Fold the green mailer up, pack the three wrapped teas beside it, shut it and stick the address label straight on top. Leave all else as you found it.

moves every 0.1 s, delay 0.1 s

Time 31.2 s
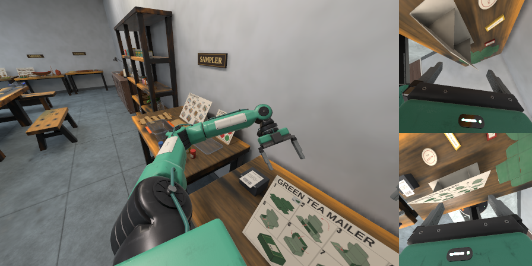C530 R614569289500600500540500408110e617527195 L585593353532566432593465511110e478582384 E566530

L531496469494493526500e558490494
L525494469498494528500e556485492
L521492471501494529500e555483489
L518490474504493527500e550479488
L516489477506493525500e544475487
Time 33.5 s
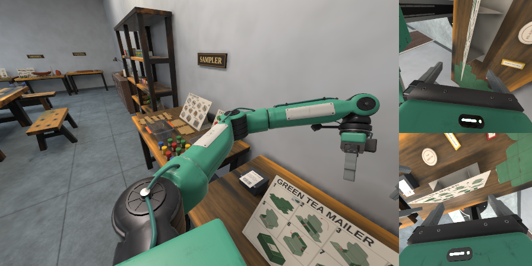C529 R613569289500600500540500408110e617527196 L610582325482582445572549550110e530557371 E566530

L497517488501500500460
L495535477501500500460
L494545472500500501460
L494542473500500500461e501520499
L494538475e500517499
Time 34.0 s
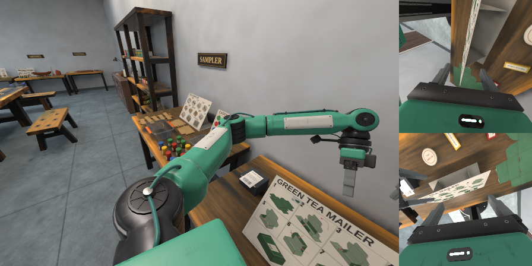C529 R613569289500600500540500408110e617527196 L608594318482582446572549550069e529563371 E566530

L493533477e500514499
L493528479
L494524482
L497515488
hold
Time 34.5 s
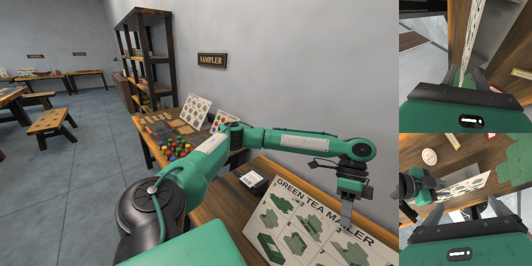C529 R613569289500600500540500408110e617527196 L605611307482582446572549550044e529570371 E566530

L499499499
L499498499500500500460
L499499499500500500460
L499499499500500500461
hold
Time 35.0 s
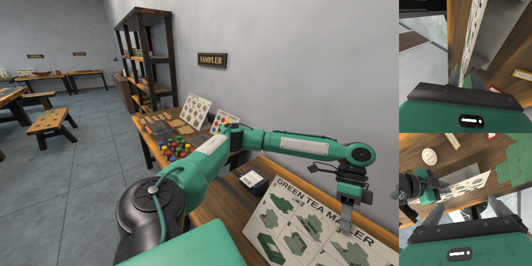C529 R613569289500600500540500408110e617527196 L605612306482582446572549550017e529571371 E566530

hold
hold
hold
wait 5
R499498497
hold
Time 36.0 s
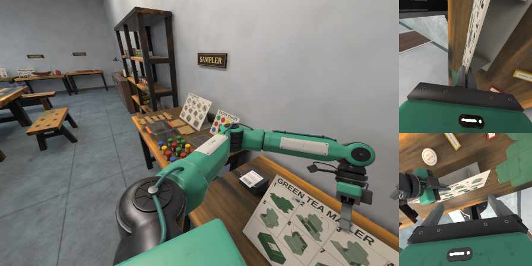C529 R613569289500600500540500408110e617527196 L605612306481582445571549549003e529572371 E566530

hold
hold
L500494499
L497489500
L485487505
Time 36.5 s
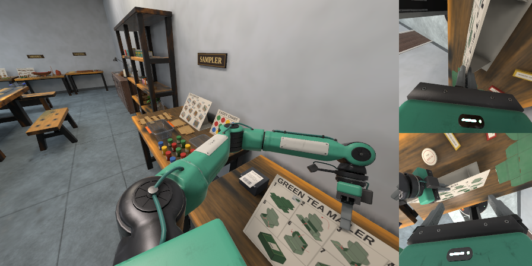C530 R613569289500600500540500408110e617526195 L605611306482582446572549550003e528571371 E566530

R498499498 L471490511
L462494517
L460496520
L461498523
L464498525
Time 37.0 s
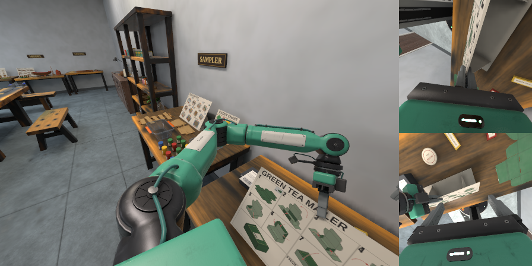C530 R613569289500600500540500408110e617526195 L589608314483582446572548550003e515570378 E566530

L468498529
L471498533e467496509
L472498535e466494508
L473498536
L474498536
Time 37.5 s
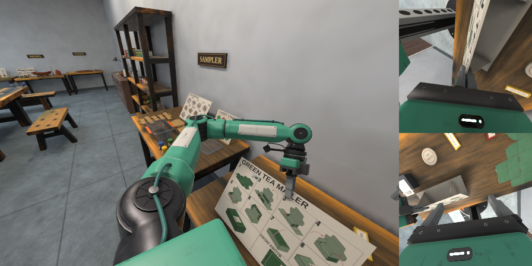C530 R613569288500600500540500408110e617527195 L574608331482582446572548550003e495569384 E566530

L475498536
L474498536
L474498536
L474498536
L475499534
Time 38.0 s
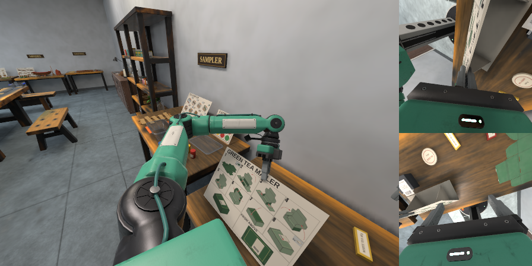C530 R613569288500600500540500408110e617527195 L561608351482582446572549550003e479567386 E566530

L478503529
L484506521
L491508511
L497508503500500501537
L500505499
